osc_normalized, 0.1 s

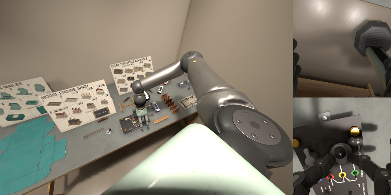R 448 -226 69, -3 0 -100, -96 27 2, 14, tips 0 -18 144, 23 77 145, 0 14 146, -23 78 145. L 317 484 384, 0 0 -100, 0 -100 0, 126, tips 0 76 145, 23 -74 147, 0 -74 147, -23 -74 147. Base. Head -34 49. Camera 118 -43 741, 54 -37 -75, -57 -82 0

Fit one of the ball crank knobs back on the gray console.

[-0.001, 0.000, -0.015, -0.003, -0.015, 0.000, 0.99, 0.000, 0.000, 0.000, 0.000, 0.000, 0.000, 0.000, 0.000, 0.000, 0.000, 0.000, 0.000, 0.000, 0.000, 0.000, 0.000, 0.000, 0.000, -1.00, 0.000, 0.000, 0.000, 0.000, 0.000, 0.000, 0.000, 0.000, 0.000, 0.000, 0.000, 0.000, 0.000, 0.000, 0.000, 0.000, 0.000]
